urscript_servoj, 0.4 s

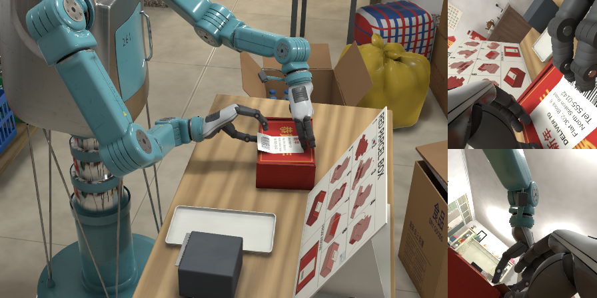R joints 41 23 -100 97 -69 -85 110, 457 -30 97, 88 12 -47, 46 6 88, 29, tips 15 25 124, 21 69 125, 4 69 126. L joints 53 2 -45 65 49 -61 -44, 575 -36 89, 23 1 -97, -24 97 -5, 27, tips 14 -25 124, 21 -68 125, 4 -67 125. Torso joints 328. Base. Camera 660 -1488 1020, -16 82 -55, 98 20 0
servoj([0.7196, 0.3968, -1.7429, 1.6900, -1.2029, -1.4820, 1.9206]) # right
rq_move(177) # right
set_thumb([0.015, 0.025, 0.124]) # right
set_index([0.021, 0.069, 0.125]) # right
set_middle([0.004, 0.069, 0.126]) # right
servoj([0.9320, 0.0399, -0.7877, 1.1316, 0.8578, -1.0591, -0.7701]) # left
rq_move(183) # left
set_thumb([0.014, -0.025, 0.124]) # left
set_index([0.021, -0.068, 0.125]) # left
set_middle([0.004, -0.067, 0.125]) # left
set_torso([0.328])
set_base([0.000, 0.000, 0.0000])

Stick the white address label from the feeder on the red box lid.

servoj([0.7398, 0.3976, -1.7199, 1.6976, -1.1717, -1.4595, 1.8992]) # right
rq_move(176) # right
set_thumb([0.015, 0.024, 0.124]) # right
set_middle([0.004, 0.070, 0.125]) # right
servoj([0.9245, 0.0433, -0.7866, 1.1240, 0.8628, -1.0537, -0.7788]) # left
rq_move(166) # left
set_thumb([0.019, -0.019, 0.125]) # left
set_base([0.000, 0.000, 0.0001])
